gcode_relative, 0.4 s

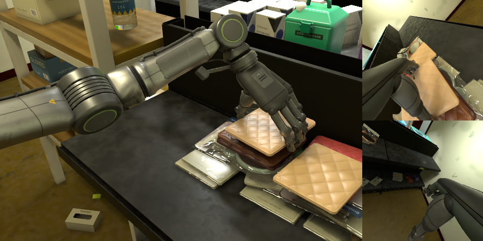R 568 -451 340, 0 0 -100, 100 0 0, 114, tips 18 -13 147, 25 124 148, 5 125 149, -15 125 145, -33 123 122. L 770 657 129, 11 19 -98, -67 74 7, 114, tips 18 21 142, 25 -135 141, 5 -133 144, -15 -134 140, -34 -126 120. Camera 631 -45 629, -7 83 -55, 100 4 -7

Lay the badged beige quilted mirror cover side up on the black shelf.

T1 G91 G1 X0.4 Y0.2 Z-0.1
T2 G91 G1 X-0.4 Y0.3 Z0.7
T2 M100 (index) 0.2 1.1 0.1
T2 M100 (middle) 1.0 1.4 -0.5
T2 M100 (ring) -0.9 -1.0 -0.5
